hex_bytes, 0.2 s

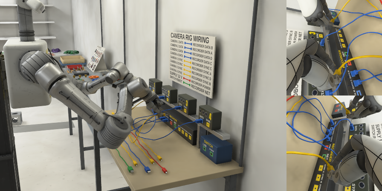R 92 499 1461, 64 77 -1, 0 1 100, 0, tips 17 39 134, 17 62 135, 7 48 67, -11 47 60. L 19 475 1656, 50 77 41, -63 -1 78, 0, tips 17 -39 133, 17 -63 135, 7 -48 68, -11 -47 60. Base. Camera 652, 0 27 96, 100 0 0

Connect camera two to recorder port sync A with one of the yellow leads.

83290890F72C7F172CFFF8008008008008008008008008008008008007A372585C8C18058D4FFF800800800800800800800800800800800800800800800
